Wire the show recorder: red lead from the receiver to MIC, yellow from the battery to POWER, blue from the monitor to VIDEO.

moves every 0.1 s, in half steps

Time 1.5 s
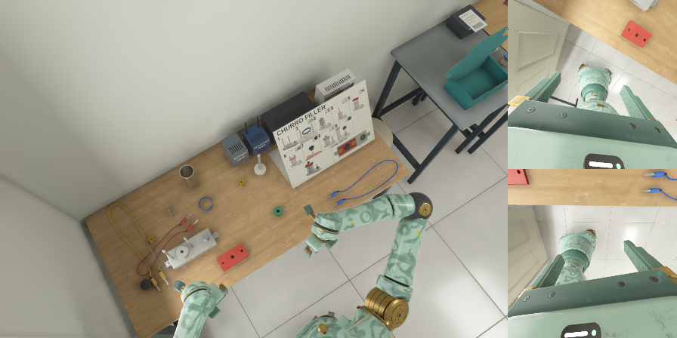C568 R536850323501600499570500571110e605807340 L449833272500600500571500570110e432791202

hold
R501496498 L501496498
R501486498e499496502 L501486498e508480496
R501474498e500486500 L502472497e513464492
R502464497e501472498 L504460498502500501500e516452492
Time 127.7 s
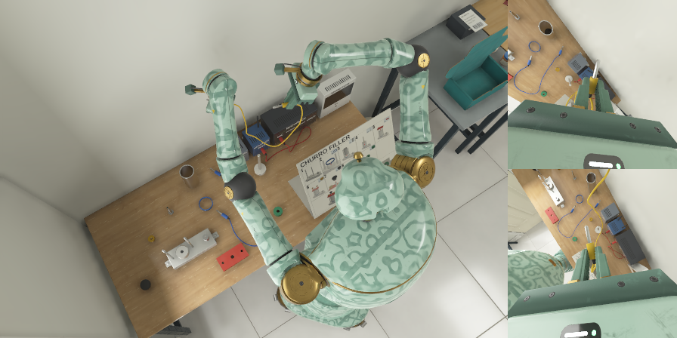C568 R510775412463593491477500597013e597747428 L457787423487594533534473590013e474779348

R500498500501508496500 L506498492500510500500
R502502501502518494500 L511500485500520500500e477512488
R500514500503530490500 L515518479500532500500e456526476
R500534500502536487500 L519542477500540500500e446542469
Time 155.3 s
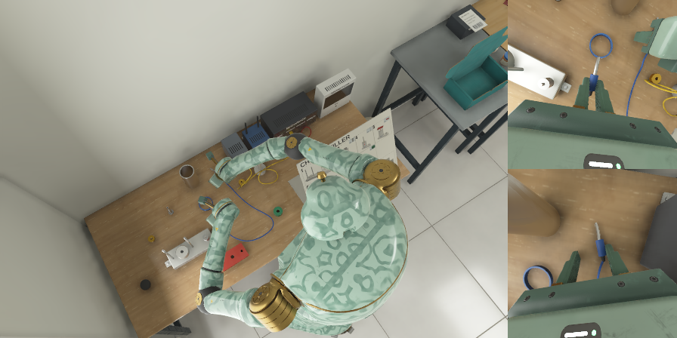C568 R438907405468592521557501582048e519821399 L443887361474593525568500573013e445851277

R502502501503500500486
hold
R502502501500500500466
hold
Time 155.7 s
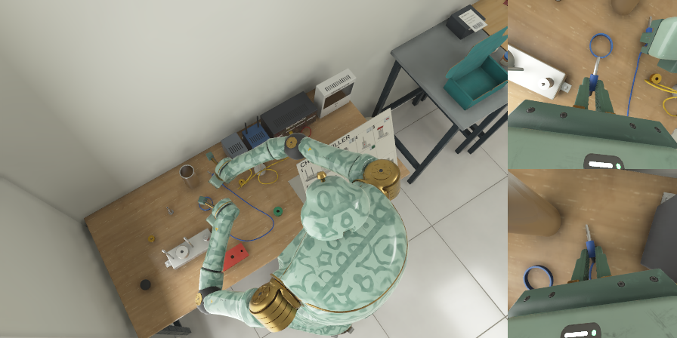C568 R438907405468592521557501582013e519820399 L443887361474593525568500573013e445851277

hold
hold
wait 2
R502474501 L500472497
R502444501 L497442493500498500500
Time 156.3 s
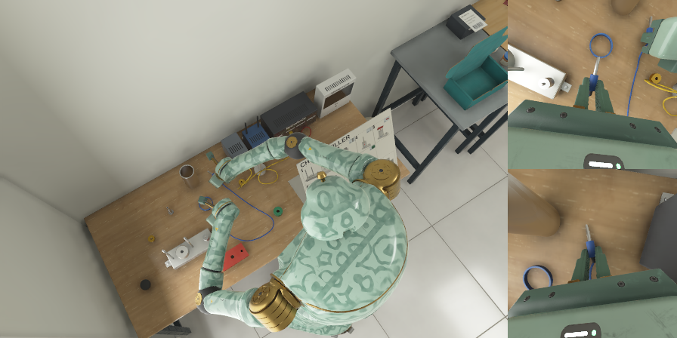C568 R439906405468592522557500582013e519820401 L443886361474593525568500573013e444851277

R502412501 L494410484498494499500
R502396501497500500500 L489396470498490496500
R500386503496500502500e517424542 L482386457498486496500e438430497
R500392503493498503500e517428534 L477392446496484495500e417392482
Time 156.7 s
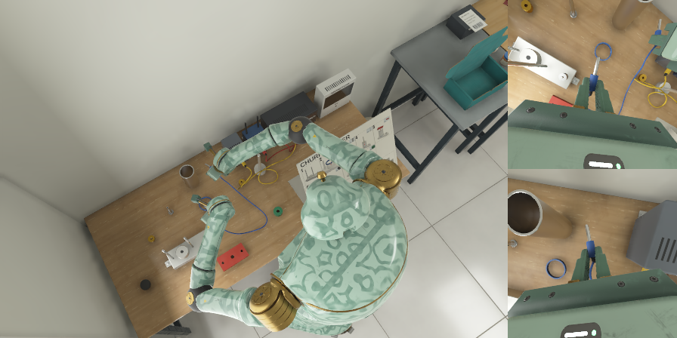C568 R439885406467592520557502582013e522807409 L441865355474594523563499577013e436842278

R502396504492496504500 L472396436495482494500e416376467
R502400504491496506500 L472402426496478492500e433382452
R503404507491496506500 L471406420496476492500
R503410507488496506500 L469410416496476492500e462386426
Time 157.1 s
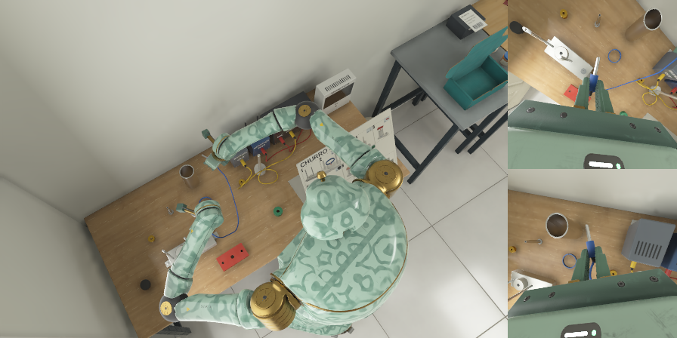C568 R439865407463592514554509584013e527795416 L435845341475595518552498586013e422818269

R503416510484494508500 L468414411497476490500
R503424510483494510500 L469420409498474489500
R506432512481492513500 L472424406497474490500
R507440515478492514500 L471428403497474490500
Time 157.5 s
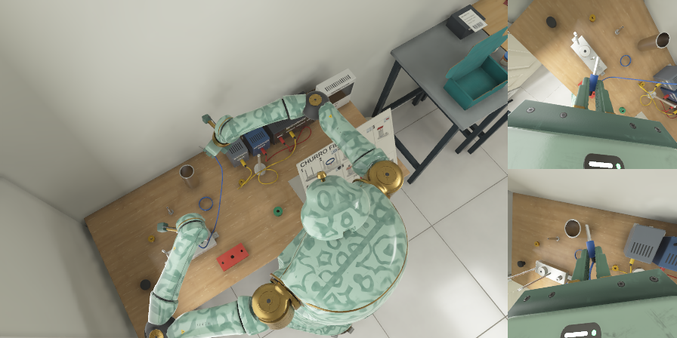C568 R439849409456590502549522584013e534790421 L429828322478597513536496593013e420800250

R507450517471490516500 L470432397498472489500
R508464516468488517500 L474440395498472489500
R512478514466488517500 L480450397499476492500
R515490511468488517500 L486462406499480494500
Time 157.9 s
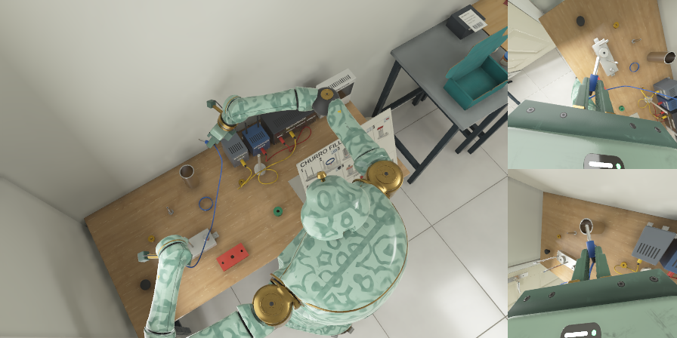C568 R441840413447582479539545580013e542794426 L423816301482598509518495598013e428790230

R516498502476492512500 L494478429499486494500
R513500495485496507500 L501492451
R506500495493498503500 L503500475498496499500
R502500497
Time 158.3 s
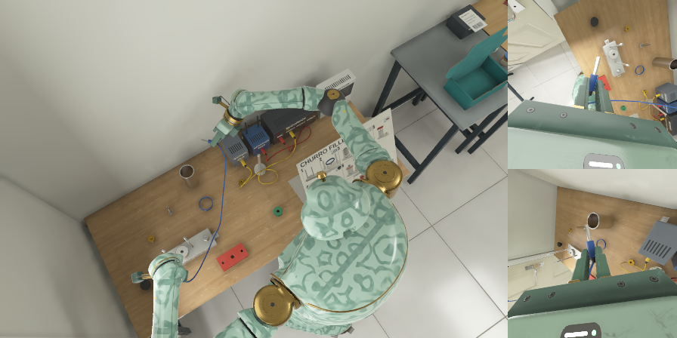C568 R444840413444576467533557575013e547799428 L423813290484598507512494599013e434789220

hold
hold
hold
hold
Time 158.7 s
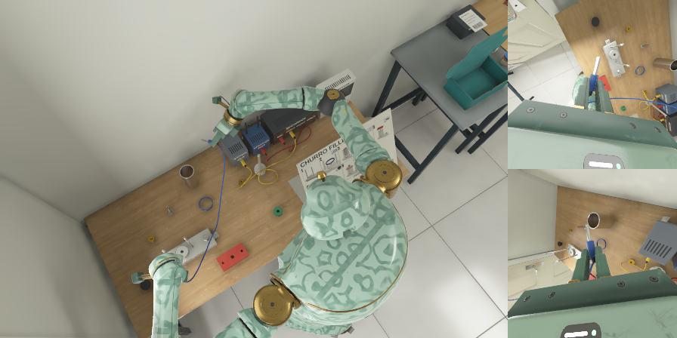C568 R444840413444576467533557575013e547799428 L423813290484598507511495599013e434789220

hold
hold
hold
B500499499
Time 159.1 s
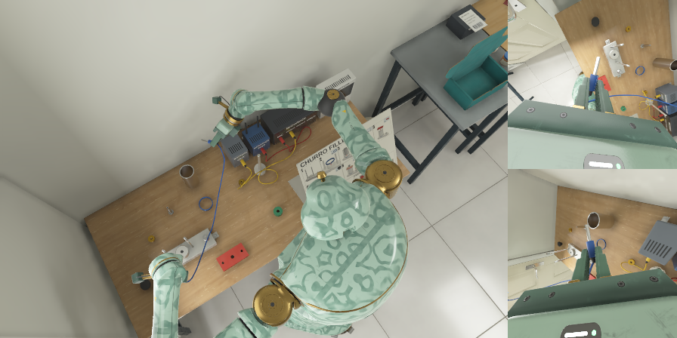C568 R444840413444576467533557575013e547799428 L423813290484598507511495599013e434789220

B500494491
B499485476
B498474459
B497465445
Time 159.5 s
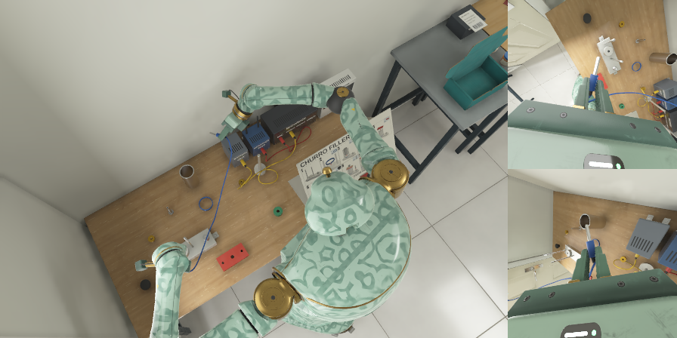C568 R454840422442576471538557573013e559799432 L426813302485599508518494598013e433789232

B496458435
B495456432
B496456433
B496460438
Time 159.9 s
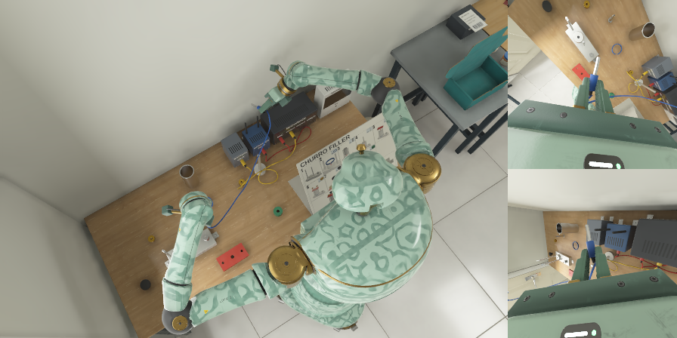C568 R493840450437576482551557564013e597799438 L442813337486598511536495593013e435789266

B497468450
B498477464
R495498494 B500488482
B502492488
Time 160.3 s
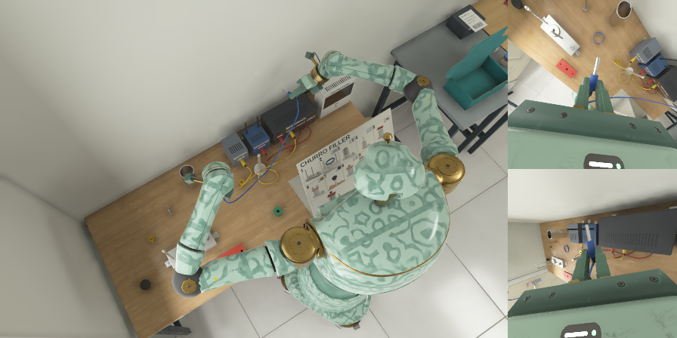C568 R517840461435575489557558558013e618799439 L454813354487598512546495589013e439789285

B504487479
B507477463
B510468448
B511461438
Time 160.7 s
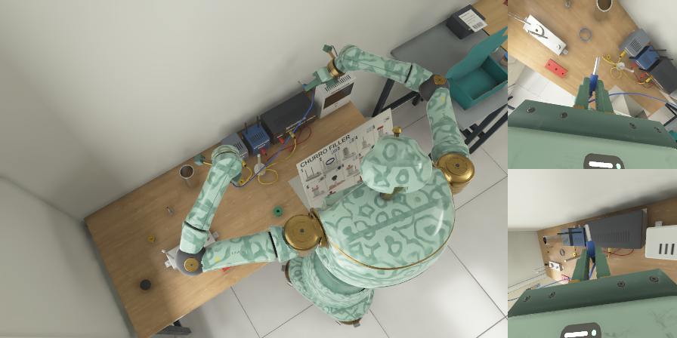C568 R537840472435576496563557553013e636799440 L463813372489598514555494584013e442789304

B511458433
B511458432
B511461437
B510468448
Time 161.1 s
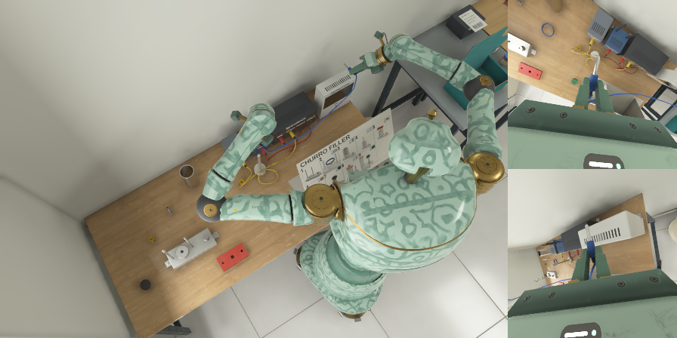C568 R580840487435576508572557539013e671799437 L489813403492598515569495572013e455789341

B507476462
B504487478
hold
hold
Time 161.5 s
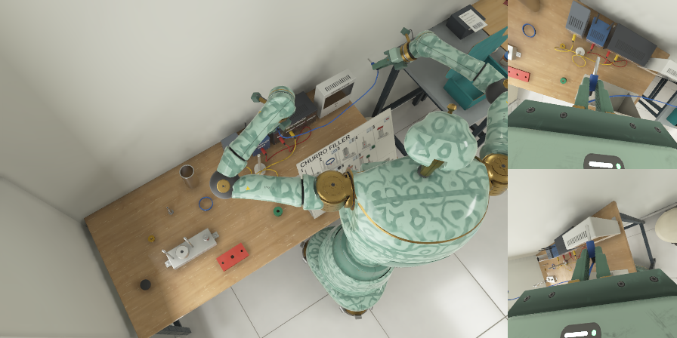C568 R597840491436576513574557534013e684799434 L500813414492598516575495566013e461789355

hold
hold
hold
hold
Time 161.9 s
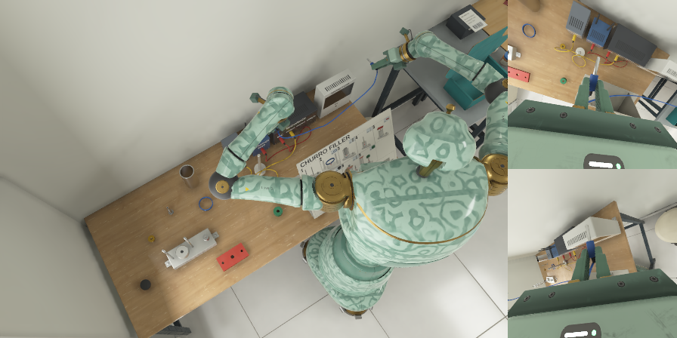C568 R597840491436576513575557534013e684799434 L500813414493598516575495566013e461789354

hold
hold
hold
hold
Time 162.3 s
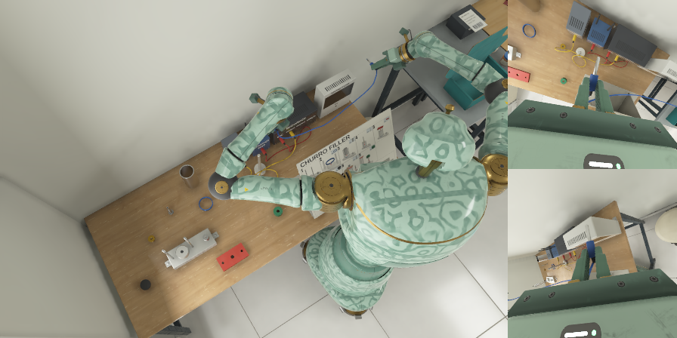C568 R596840491436576513575557534013e683799434 L499813414493598516575495566013e461789354

R501514491503498502500 L506512495494506495500
R500534480506496505500 L511528488490510490500
R501564468508494506500 L517552483487512488500
R499584460508494506500 L522572479484512488500
